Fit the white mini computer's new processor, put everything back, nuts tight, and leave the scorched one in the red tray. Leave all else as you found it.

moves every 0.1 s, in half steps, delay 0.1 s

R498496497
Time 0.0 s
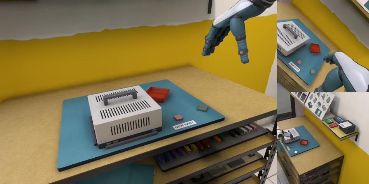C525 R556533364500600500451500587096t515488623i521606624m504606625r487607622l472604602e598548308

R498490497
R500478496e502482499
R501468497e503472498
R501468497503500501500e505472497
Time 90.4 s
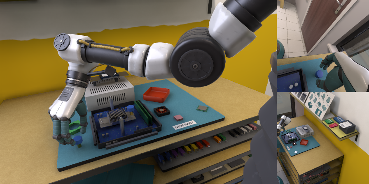C525 R451577344500600500457500410034t515522624i523571625m506572625r490540564l478539558e527524330

R509490504500520500500
R522492515500554500500
R538492527500584500500
R543488531500600500500l501500501
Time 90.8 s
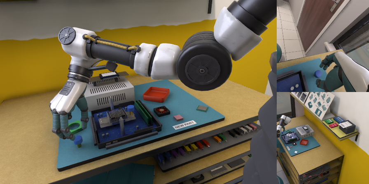C525 R452575345500600500444501417034t515522624i523571625m506572625r490540566l478539559e533528330

R544488530500604500500
R542488529500606500500
R540488530500604500500
R541488532501606502500
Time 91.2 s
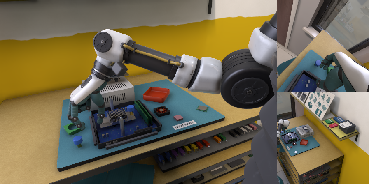C525 R461573352501600500404501472034t515522624i523571625m506572625r490540566l479539560e553537327

R541490532501604502500
R541490532502604499500
R539490533501606497500
R541490532501606497500
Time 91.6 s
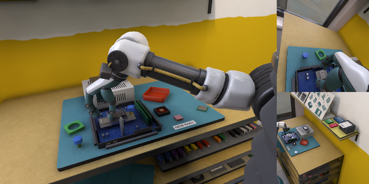C525 R469571359500600500410500543034t515522624i523571625m506572625r490540566l479539560e562541317

R541492532501606497500
R541490532502606499500
R539490533501606497500
R539490533501606497500
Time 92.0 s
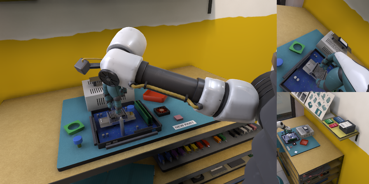C525 R478569365499600500460500592034t515522624i523571625m506572625r490540566l479539560e558541310

R539490533501606497500
R541490532499606498500
R536488528499592498500
R521492513501554497500
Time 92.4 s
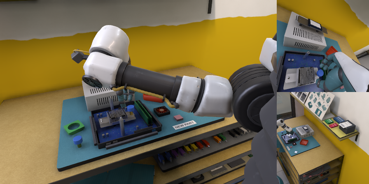C525 R486568373499600500532500595034t515522624i523571625m506572625r490540566l479539560e548538314

R508494502
hold
hold
hold
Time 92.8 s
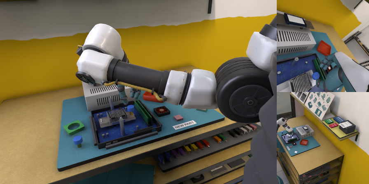C525 R488567375500600501553499585034t515522624i523571625m506572625r490540566l479539560e545537317

hold
R499498498
R499498498
R499498498
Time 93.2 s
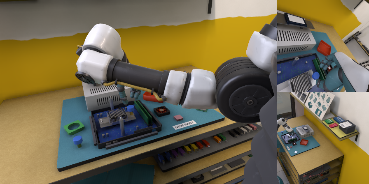C525 R488567375500600501553499585034t515522624i523571625m506572625r490540566l479539560e545537317

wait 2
R501510497t500502500m500499500
R501522497t500507499i500498500m500497499r500500499l500501499
R501530497t500503500i500499500m500499500l500501500
R501528497t501507498i500496499m500497499r500500498l500501499
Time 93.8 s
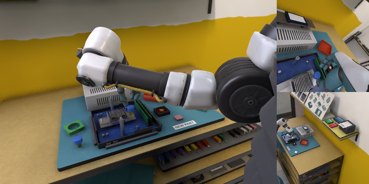C525 R488569375500600500553499585031t515525624i523571625m506570625r490540566l479539560e545537317

R502524499498500501500t500498500i500499500m500500501r500500501l500500501
R502520499498504501500r500500501
R502510499500530500500t500495501
R501502497502554499500t500498501
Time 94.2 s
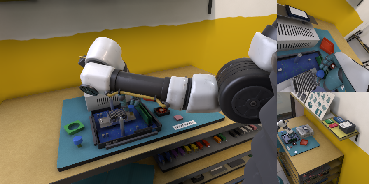C525 R488575375500600500554500584028t515526624i523569625m506569625r490540566l479539560e546537317

R499500498502548499500
R499500498t501498501
Rt502498500
Rt504498500
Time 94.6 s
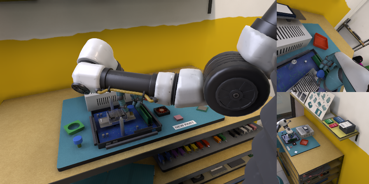C525 R488575375500600500574500567029t512525624i523569625m506570626r490540566l479539560e540534319

Rt504498501
Rt503503501i500496501m500494500
Rt502504500i500496500
Rt502506500i500494500m500494500
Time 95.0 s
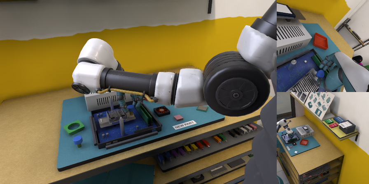C525 R488575375500600500574500567028t513525624i523568626m506568626r490540566l479539560e540534319

Rt502506500i500494500m500494500
Ri500495500m500494500
Rt502501500i500498500m500498499
Rt502513496i499494498m500494497r500500499l500500498
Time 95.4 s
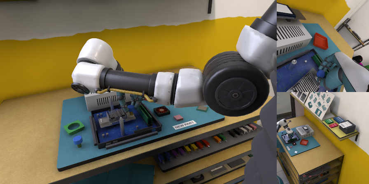C525 R488575375500600500574500567019t514528625i524562626m506562626r490540566l479539560e540534319

Rt503525491i498489496m499489494r500500497
Rt504533487i498485494m499485493l501500497
Rr500500497
R501498497500476500500r500500497l501501497
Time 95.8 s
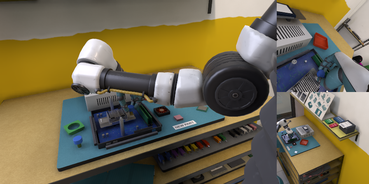C525 R488575375500600500574499567016t514529624i524561625m506561625r490540564l479539558e539534319

R499500498498432501500r500500497
R499500498498396501500r500500497l500500498
R501498497500382500500t505530488r500500497l500500498
R501498497502380499500
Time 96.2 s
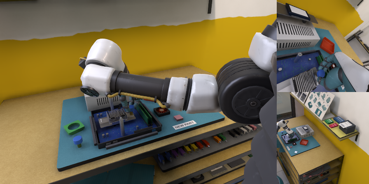C525 R488575375500600499544501590016t513530624i524560625m506561625r490540560l479540555e548538316

R499500498500380500500r500501498l500501498
R499498498501404502500
R501498497501448502500
Rr500501499l500501498
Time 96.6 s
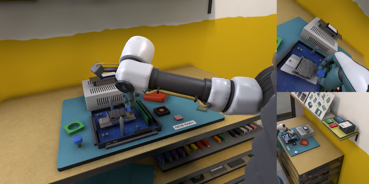C525 R488575375500600500470501595016t515530624i525561625m506561625r490540558l478541552e567542318

R498498497500496500500
hold
Rt502530487r499501499
R499498498500494500500t502528489i497486495m499487494
